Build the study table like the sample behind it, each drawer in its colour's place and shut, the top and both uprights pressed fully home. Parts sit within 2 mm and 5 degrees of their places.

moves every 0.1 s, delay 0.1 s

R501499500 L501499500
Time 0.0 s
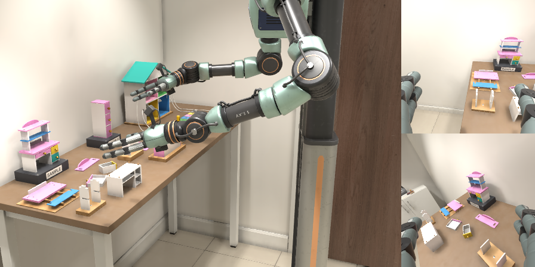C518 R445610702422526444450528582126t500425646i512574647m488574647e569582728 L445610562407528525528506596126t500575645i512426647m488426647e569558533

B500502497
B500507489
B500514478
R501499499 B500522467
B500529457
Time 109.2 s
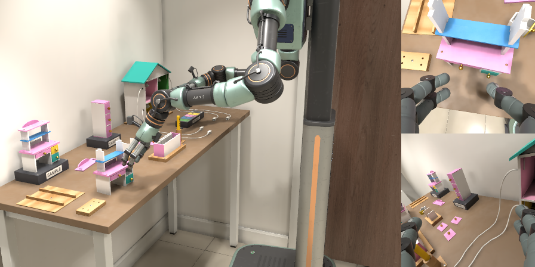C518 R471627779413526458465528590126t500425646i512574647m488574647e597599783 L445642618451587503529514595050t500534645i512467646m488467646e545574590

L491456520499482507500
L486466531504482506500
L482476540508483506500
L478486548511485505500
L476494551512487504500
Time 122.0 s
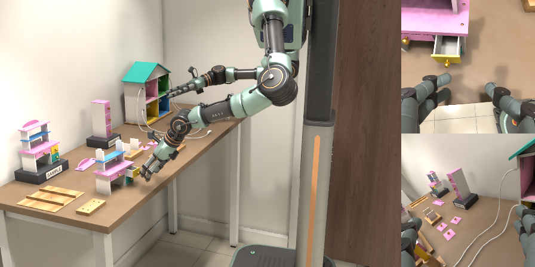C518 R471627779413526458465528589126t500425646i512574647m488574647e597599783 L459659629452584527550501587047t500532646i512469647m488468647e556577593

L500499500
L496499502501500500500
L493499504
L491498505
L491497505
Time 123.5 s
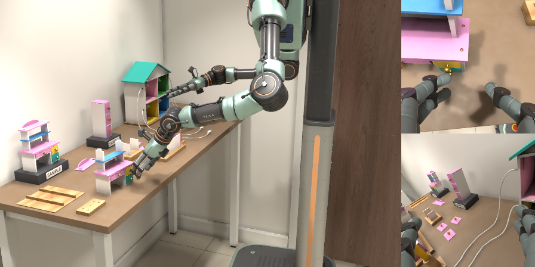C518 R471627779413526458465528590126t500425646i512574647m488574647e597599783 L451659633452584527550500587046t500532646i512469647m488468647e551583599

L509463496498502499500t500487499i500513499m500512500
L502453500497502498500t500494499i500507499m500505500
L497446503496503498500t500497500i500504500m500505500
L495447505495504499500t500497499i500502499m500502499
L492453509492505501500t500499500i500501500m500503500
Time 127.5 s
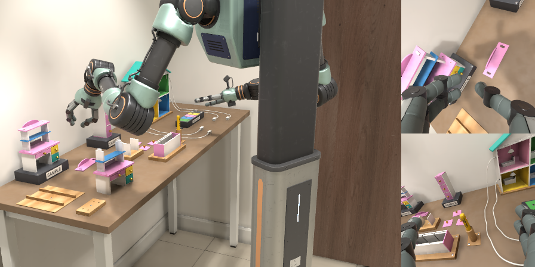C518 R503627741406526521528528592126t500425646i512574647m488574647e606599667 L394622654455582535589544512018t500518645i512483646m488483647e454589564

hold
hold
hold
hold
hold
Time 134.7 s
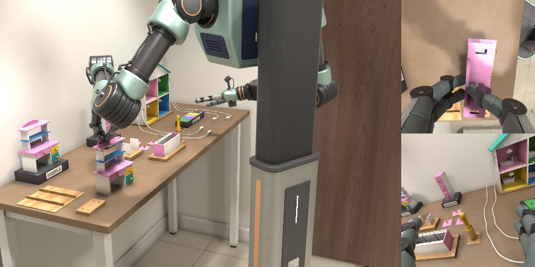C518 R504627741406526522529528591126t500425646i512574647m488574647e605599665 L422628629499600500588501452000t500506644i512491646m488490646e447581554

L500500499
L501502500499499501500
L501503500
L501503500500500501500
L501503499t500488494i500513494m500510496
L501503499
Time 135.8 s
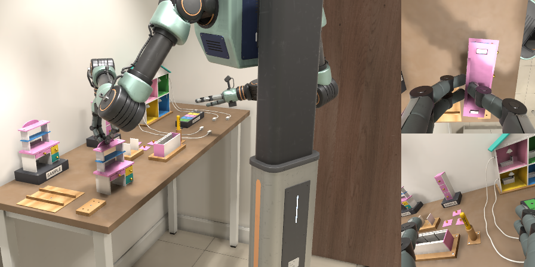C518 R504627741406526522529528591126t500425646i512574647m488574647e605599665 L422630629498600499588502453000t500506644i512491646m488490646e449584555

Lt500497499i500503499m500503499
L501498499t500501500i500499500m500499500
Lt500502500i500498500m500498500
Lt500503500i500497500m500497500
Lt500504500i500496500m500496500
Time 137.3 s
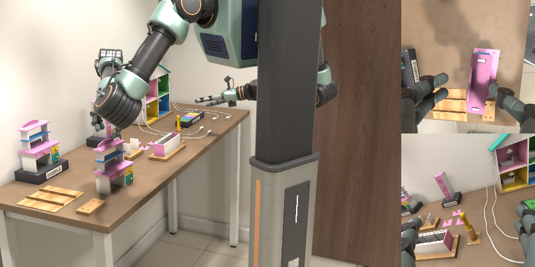C518 R504627741406526522529528591126t500425646i512574647m488574647e605599665 L425622634487599511587517454057t500538645i512464647m488463646e448581552

L519499530514500510500
L521500536514500508500
L522504539513501506500
L522508538512501505500
L521513536511501503500
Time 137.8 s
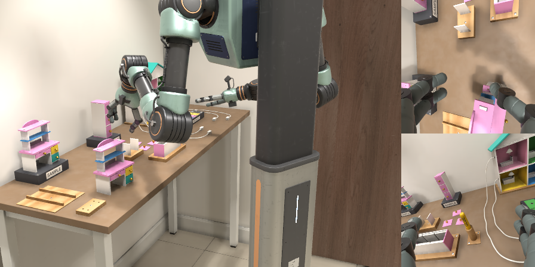C518 R504627741406526522529528591126t500425646i512574647m488574647e605599665 L434623652474590535582540460060t500539645i512463647m488462647e480597563

L518517531510501502500
L512515522508500502500
L506508510
L502502502
hold
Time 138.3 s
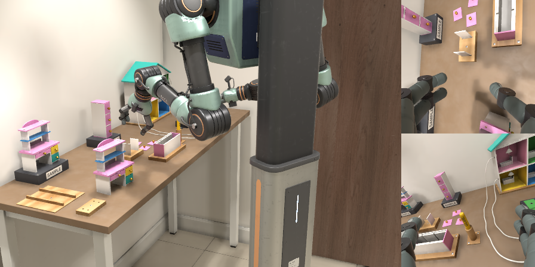C518 R504627741406526522529528591126t500425646i512574647m488574647e605599665 L441629664471584546581547465060t500539645i512463647m488462647e506599577

hold
hold
hold
hold
hold
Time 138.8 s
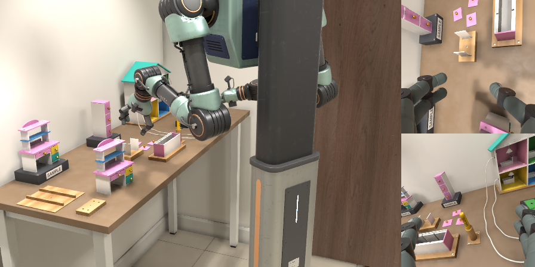C518 R504627741406526522529528591126t500425646i512574647m488574647e605599665 L441629664471584546581547465060t500539645i512463647m488462647e506599577

hold
hold
hold
hold
hold
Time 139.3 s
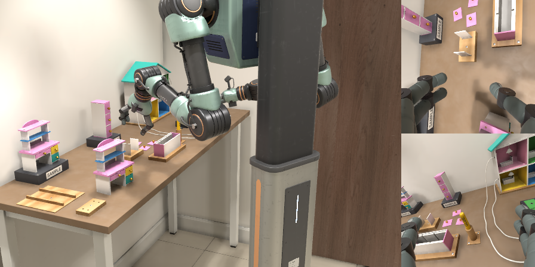C518 R504627741406526522529528591126t500425646i512574647m488574647e605599665 L441629664471584546581547465060t500539645i512463647m488462647e506599577

done
